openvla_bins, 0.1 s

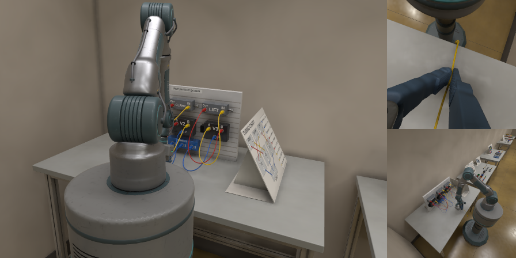R -158 203 1158, -13 99 2, -94 -13 33, 2. Base. Camera 593, 3 -95 -31

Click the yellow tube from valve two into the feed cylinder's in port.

128 128 128 128 128 128 0 128 128 128
